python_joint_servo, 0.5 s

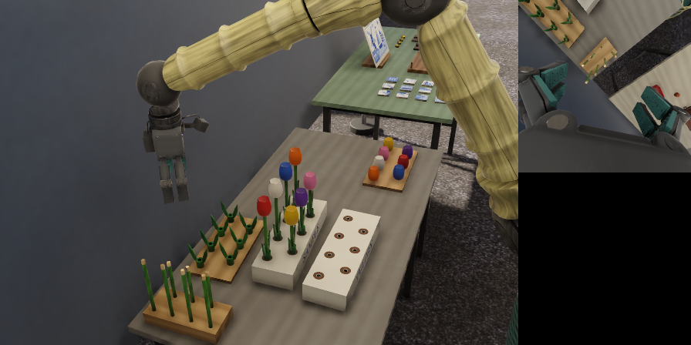R joints 153 7 -20 88 4 -64 -22, 749 -463 441, 0 0 -100, 0 100 0, 112. Torso joints 617. Base. Camera 690 486 1043, -11 -84 -53, -99 16 -5
arm.servo_j([2.673, 0.119, -0.347, 1.542, 0.063, -1.121, -0.389])
arm.gripper.move(0.112)
torso.move(0.617)
base.move(0.000, 0.000, 0.000)

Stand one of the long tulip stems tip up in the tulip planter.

arm.servo_j([2.670, 0.114, -0.344, 1.539, 0.064, -1.122, -0.385])
base.move(0.000, 0.000, -0.128)
